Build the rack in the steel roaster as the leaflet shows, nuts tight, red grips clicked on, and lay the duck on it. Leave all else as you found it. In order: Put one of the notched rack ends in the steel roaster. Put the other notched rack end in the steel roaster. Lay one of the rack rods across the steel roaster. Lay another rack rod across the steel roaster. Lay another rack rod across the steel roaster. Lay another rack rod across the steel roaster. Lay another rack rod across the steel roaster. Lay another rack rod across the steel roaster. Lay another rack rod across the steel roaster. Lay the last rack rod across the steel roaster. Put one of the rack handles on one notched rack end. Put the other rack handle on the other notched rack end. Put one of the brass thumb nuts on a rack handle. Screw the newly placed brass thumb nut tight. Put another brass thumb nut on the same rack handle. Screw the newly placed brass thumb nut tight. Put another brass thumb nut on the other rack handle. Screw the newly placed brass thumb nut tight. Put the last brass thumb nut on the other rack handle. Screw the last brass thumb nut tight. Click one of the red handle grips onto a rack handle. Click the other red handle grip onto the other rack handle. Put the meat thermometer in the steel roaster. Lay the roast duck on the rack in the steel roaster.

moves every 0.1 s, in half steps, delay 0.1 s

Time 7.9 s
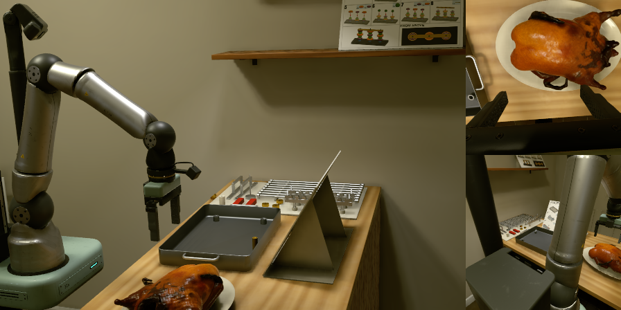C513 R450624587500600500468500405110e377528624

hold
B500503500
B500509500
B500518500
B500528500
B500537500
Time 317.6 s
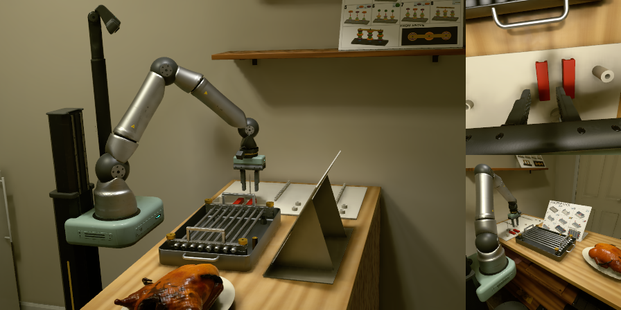C513 R507656770499600500405499532038e436541761

hold
hold
R502518498
R502538498
R502544500
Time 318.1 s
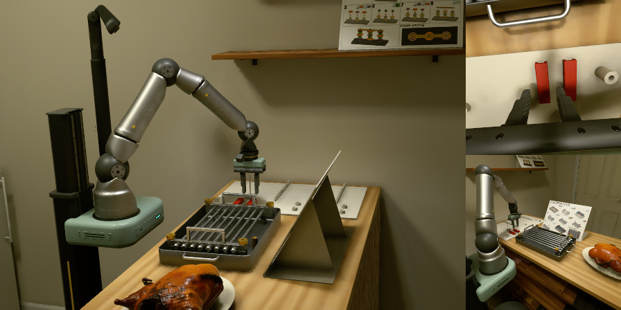C513 R507659770500600500405500532038e438542761

R500540500
R500536500
R500530500
R498516500
R500504500
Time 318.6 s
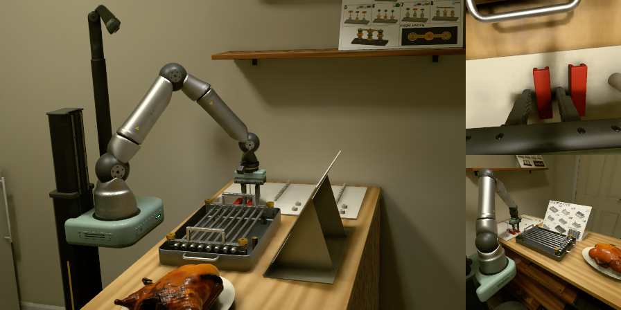C513 R507669770499600500405499532038e443547763

hold
R500500500498500500462
R500500500
hold
hold
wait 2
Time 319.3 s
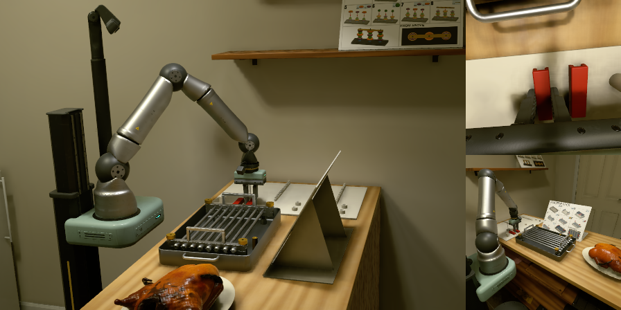C513 R508669770500600500405500532021e443547764

R500474500
R498444498
R496422487500498500500
R494414473500492500500
R487420453500470500500
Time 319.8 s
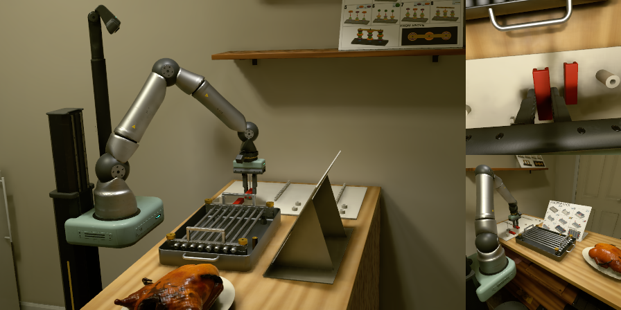C513 R507656768500600500405500531021e438542761

R480432434500446500500
R476444421500436502500
R475452413500436502500
R472460408500438500500
R472466406500440500500
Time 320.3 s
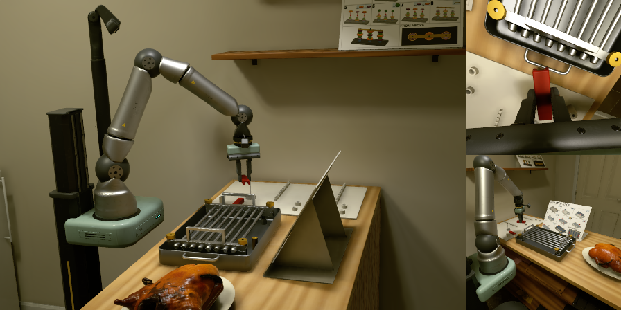C513 R502641750500600500401500485021e426533747

R471474404500444502500
R471480402500448502500
R471486400498456500500
R471490400498464500500
R471496400500468500500
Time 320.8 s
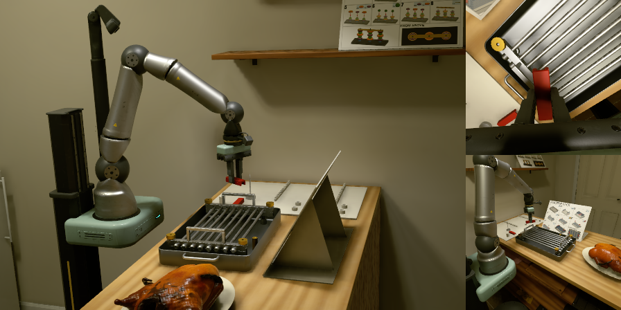C513 R493633720500600500423500436021e417529737

R471500400500470500500
R471502400498472500500
R471504402498472500500
R471506400500474500500
R471508400500474500500
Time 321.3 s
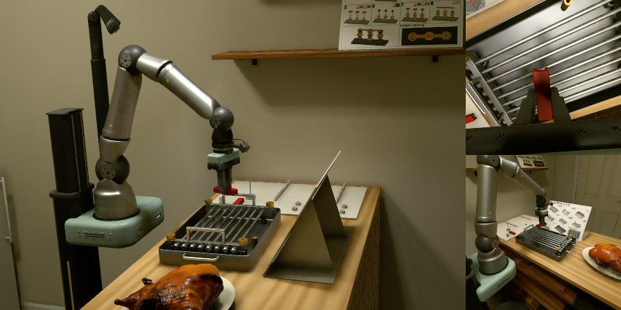C513 R485634693500600500444500417021e415529730

R471508400498474502500
R471508402498476500500
R474508409500476500500
R477506417500478500500e522512473
R481504438498484500500
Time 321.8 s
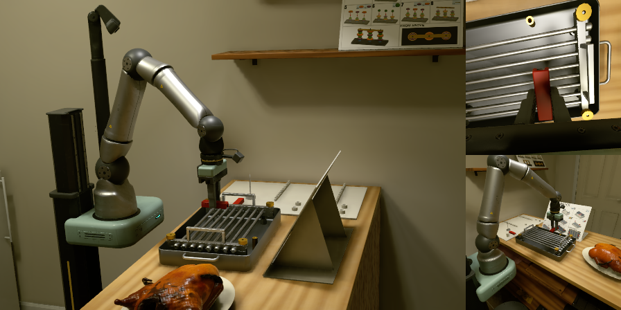C513 R477636666500600501465501406021e420531721

R488502460498490500500
R493502479
hold
hold
hold
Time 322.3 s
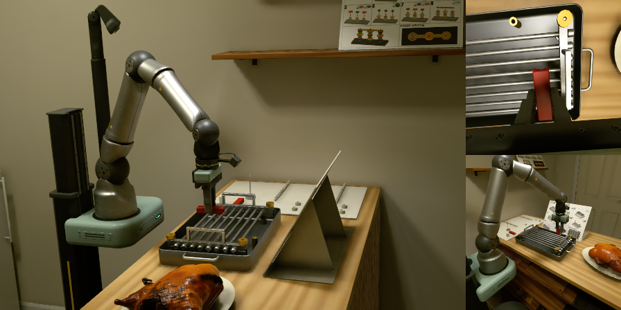C513 R475636658500600500471500404021e423533718

R495504483500498500500
R489510466
R485518455
R485522457
R491526468
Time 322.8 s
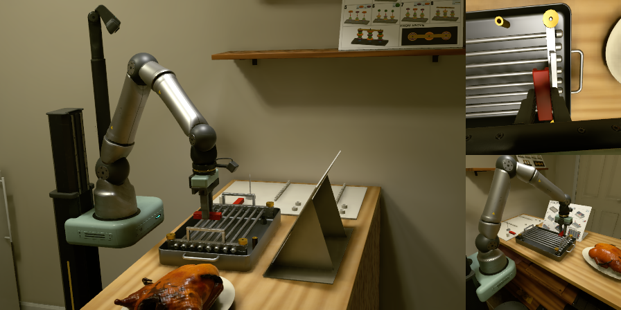C513 R472639650500600500472500404021e425535714

R497526483
R497516493
hold
hold
hold
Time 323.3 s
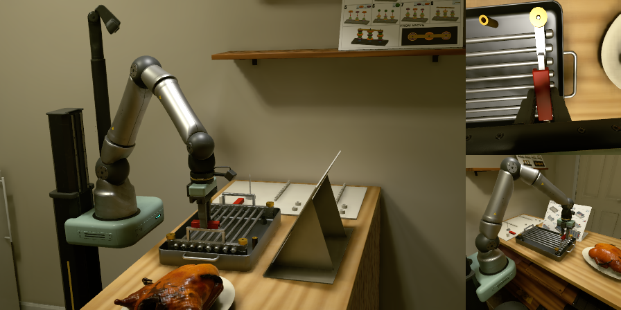C513 R471644647500600500472500404021e428537711

R500508500
R500516500
R500520500
R500518502
R502518500
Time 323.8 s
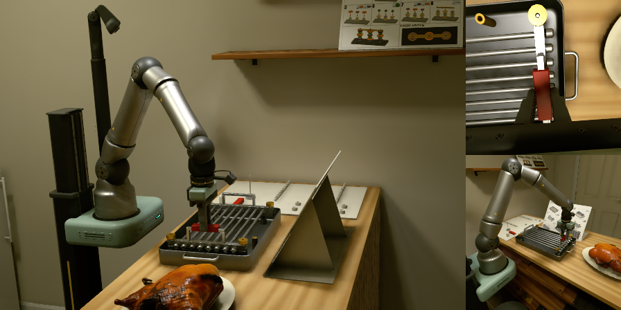C513 R471647647500600500472500404021e429538710

R502522500
hold
R502522500
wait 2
R502516502
R502510502
R502504500
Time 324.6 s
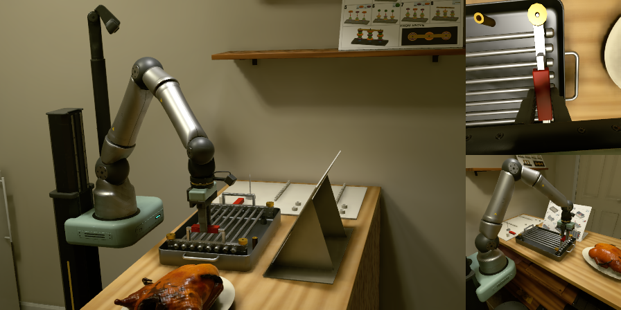C513 R471647647500600500472500404021e429538710

R502498500
hold
hold
R502498500500500500515
hold
hold
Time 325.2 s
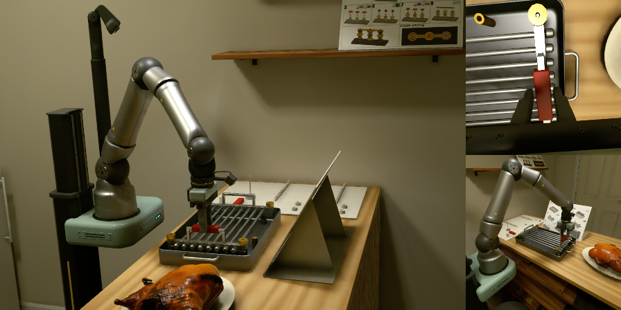C513 R471647647500600500472500404036e429538710

hold
R500486500
R500460500
R500440510500496500500
R503430531500488500500
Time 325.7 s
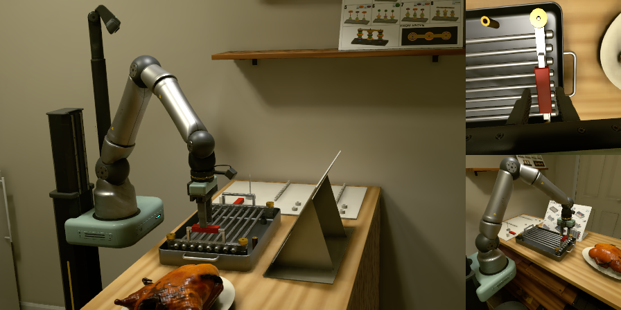C513 R471642647500600500472500404036e427536711

R511440556500476500500
R515470581500460502500
R519494596500452502500
R520502600500450500500
R518502600502452500500
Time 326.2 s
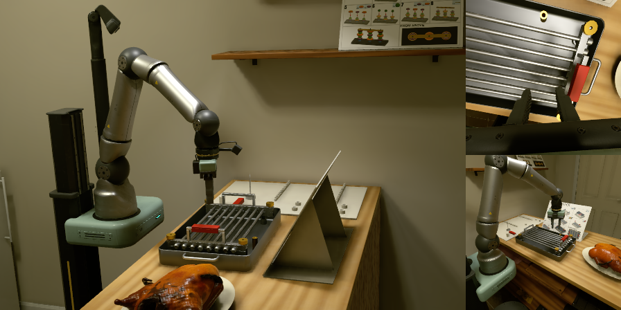C513 R475631667500600499505499400036e417530721

R518502600502452500500
R520504600500452500500
R520504600500452500500
R520506600502452500500
R518508600502452500500
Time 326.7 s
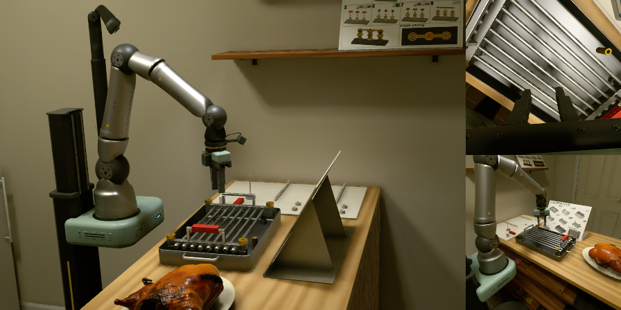C513 R481632696500600499550499413036e410527728

R518510600500450500500
R521514598500450500500
R521518598500454500500
R519522598500456500500
R519524598502464500500
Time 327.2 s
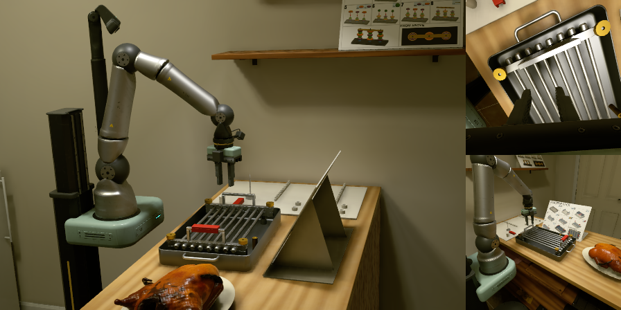C513 R486636723500600499584500445036e410527733

R519528596502480500500
R519532594500488500500
R517534594500490498500
R517538594502492500500
R518542592502492500500e547520534
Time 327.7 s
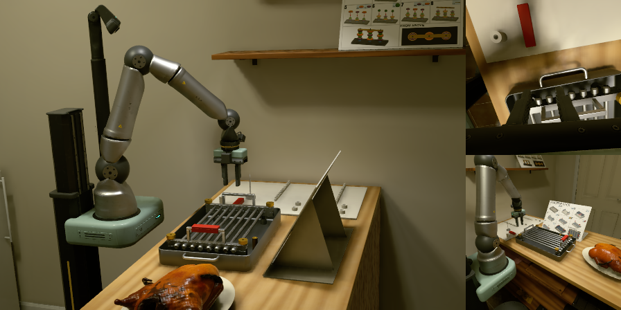C513 R491644750500600499592500461036e419530738

R519542586500492500500
R515540581500494498500
R514536567500494498500
R509528548500494500500
R505516529
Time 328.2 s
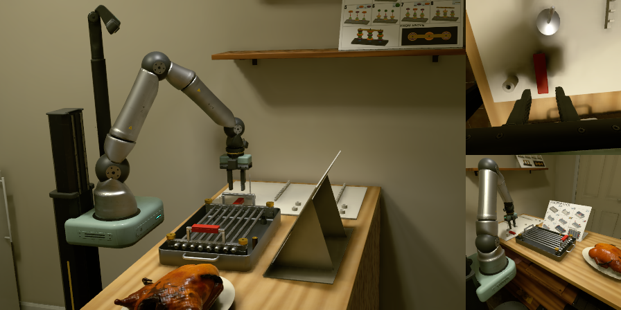C513 R495655772500600499595500467036e431536747

R502506512
hold
hold
R500518498
R500538498
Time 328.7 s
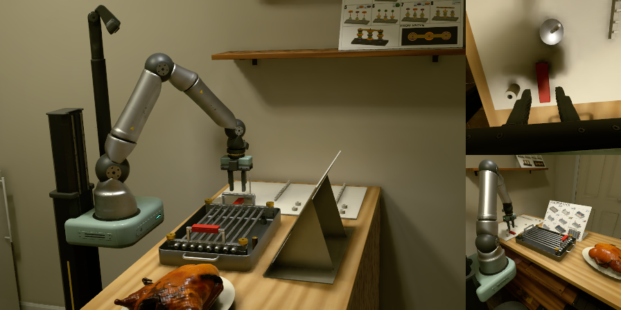C513 R496657774500600499595500468036e434537749

R500544498
R498540498
R498536498
R500530500
R500518500
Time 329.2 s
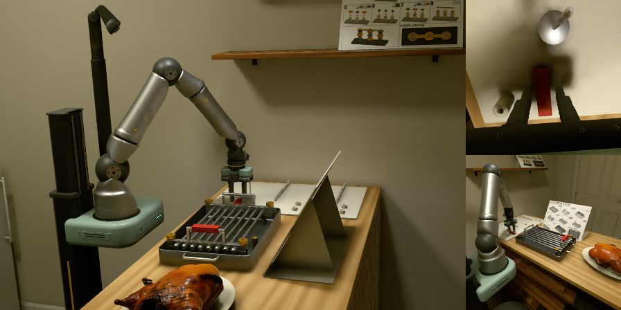C513 R496668774500600500595500468036e440541750

hold
hold
R502498500502500498464
hold
R500500500
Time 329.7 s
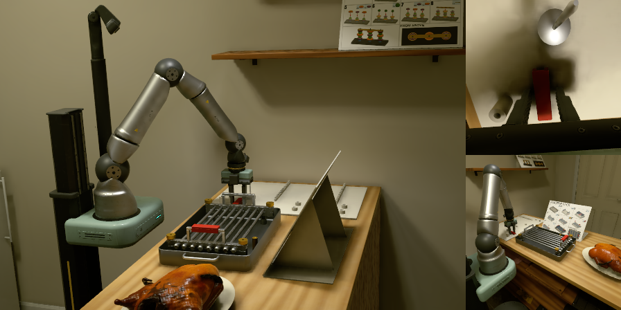C513 R496669774501600500595499468023e441542750

hold
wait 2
R498478498500502502500
R499456492500508502500
R504450476500528500500
R506456464500550500500
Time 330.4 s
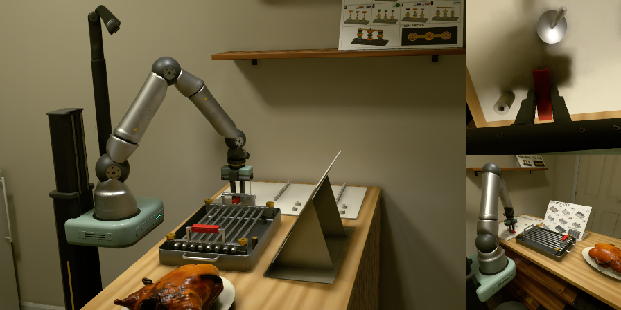C513 R496664773500600500594500465021e438540749

R505460456500562500500
R504462452500564500500
R506462452500562500500
R506462452500564500500
R506460452500564500500
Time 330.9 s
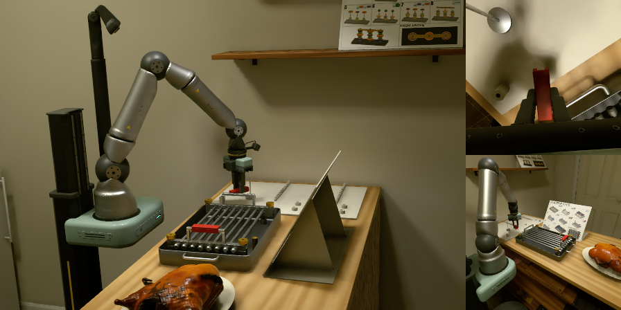C513 R497653761501600500561500421021e430535746

R506460452500564500500
R506462450500562502500
R506462452500562502500
R505464456500558500500
R504468462498550500500
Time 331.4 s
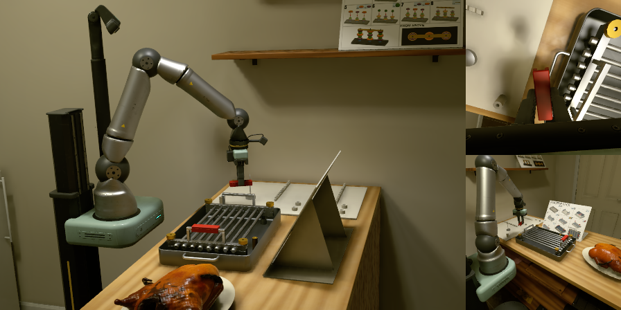C513 R499642748500600500504500400021e424532743

R503476470500538500500
R503486480500526500500
R502492488500514500500
hold
R500500500
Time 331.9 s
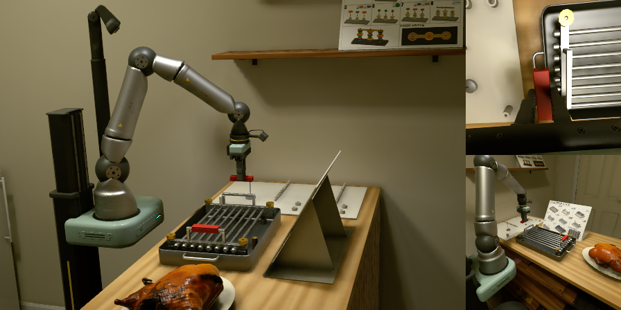C513 R499636740500600500472500404021e421531742

hold
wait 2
R495504483
R490510464
R487516455
R485522457498502502500
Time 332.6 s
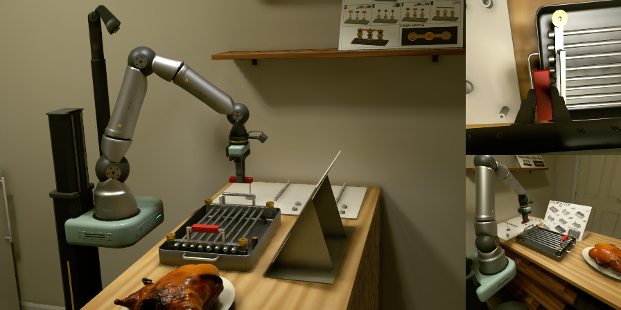C513 R498637737500600500472500404021e421531741

R491528470
R495528483
R497516493
R498504498
hold
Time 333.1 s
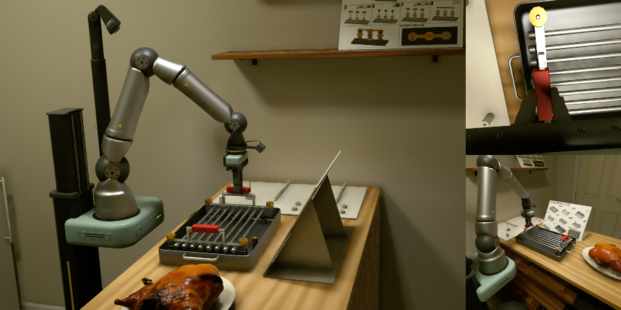C513 R496643730500600499471499404021e423531739

hold
R500508500
R500516500
R502518500
R500518502e511504508
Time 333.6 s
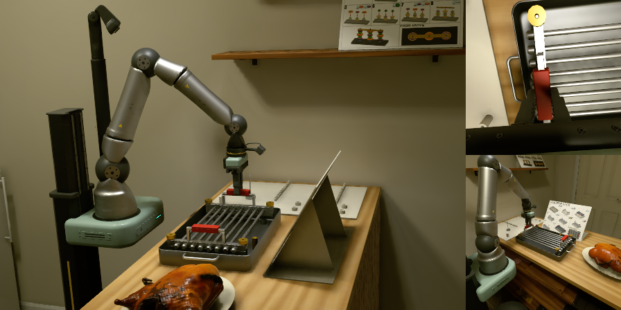C513 R496646729500600499471499404021e424532739

R500518500e511504508
R500520502
R500522500
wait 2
R500516502
R500510502
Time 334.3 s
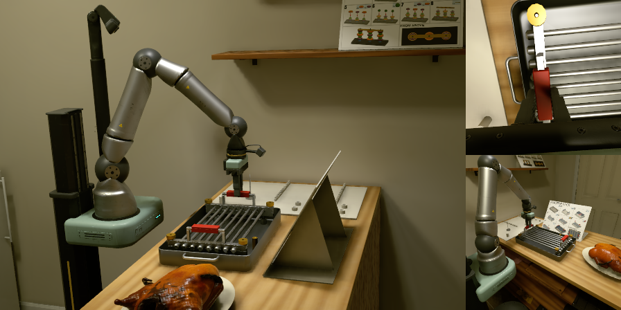C513 R496647729500600499471499404021e426532740

R500504502
R500498500
hold
hold
R500498502502500500515
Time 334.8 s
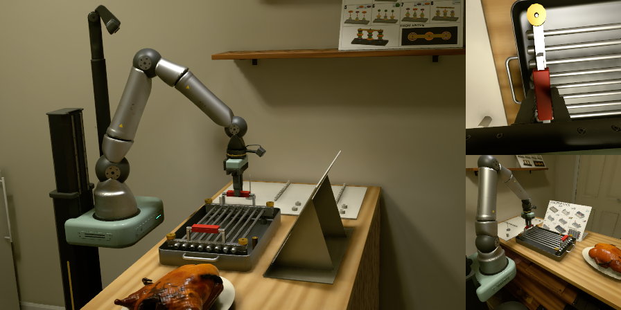C513 R496647729500600499471499404021e425532740

hold
hold
hold
R500486500
R500462500
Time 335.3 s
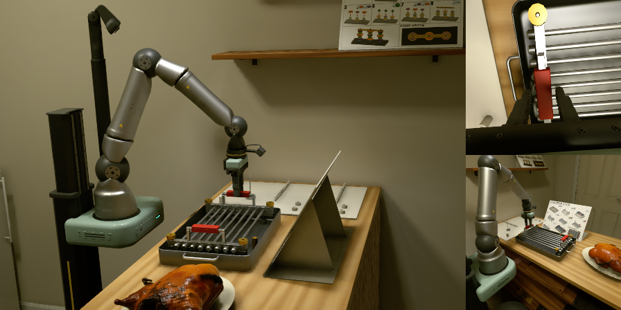C513 R496646730499600500471500404036e425532740

R504452511501500504500
R509460532504500513500
R518482553507500521482
R521510570508500528500
R524528579509500532500
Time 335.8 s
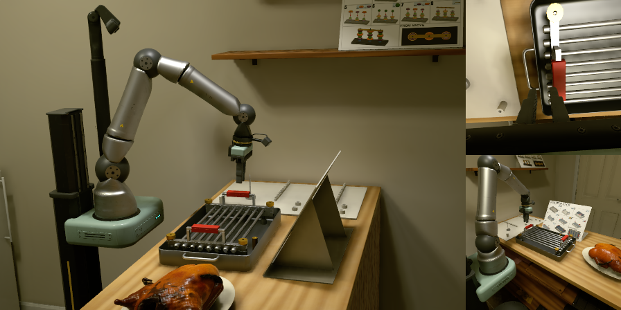C513 R499637738488599503471500404018e426533741

R526532581511502534500
R525532583511502532500
R523532583511502532500
R524530581511502532500
R526528581511502532500
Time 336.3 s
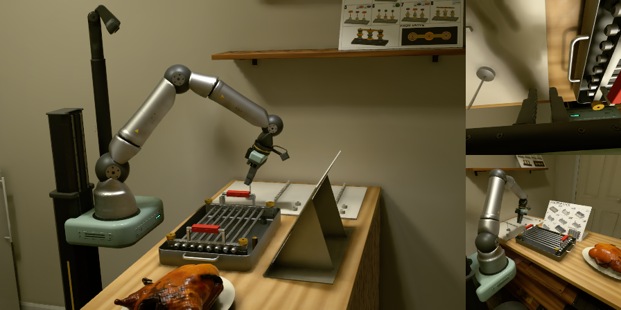C513 R505646761457589513470499405018e449547749

R526528581511502532500
R526528581511500532500
R524528577511500532500
R521524570512502528500
R519518558509502522500
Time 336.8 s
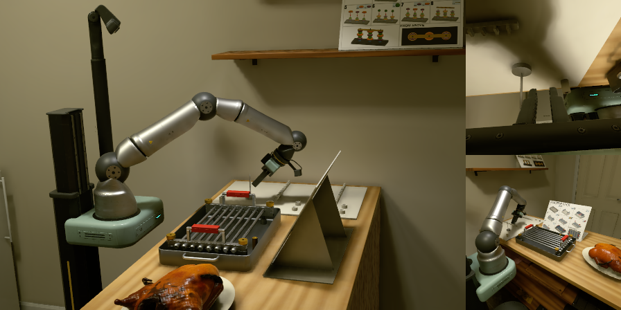C513 R512654783432570521469499405018e469572755

R514512541505502517500
R508508524504502511500
R503504509
hold
hold
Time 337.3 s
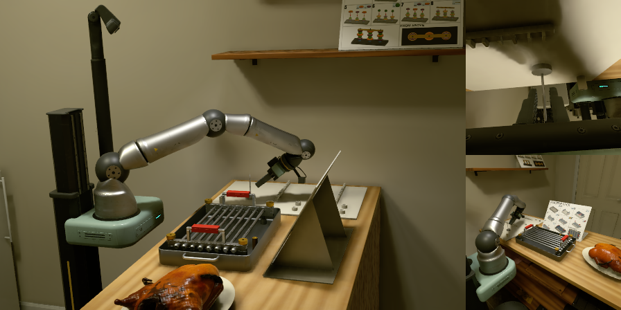C513 R515656791425561525468499405018e476588757

hold
R487512506
R474524510e490484515
R472526510
R478522509
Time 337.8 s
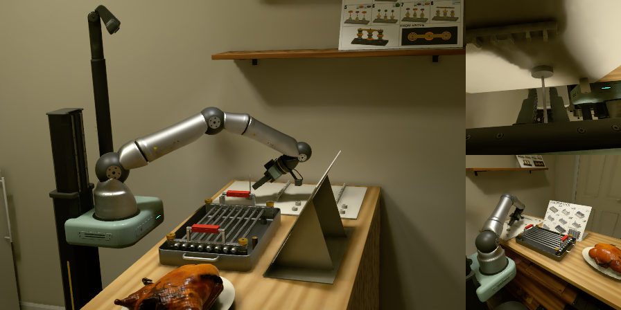C513 R511659792425561525468500405018e475586759

R481518507
R481516507
R488510502
hold
R500500500
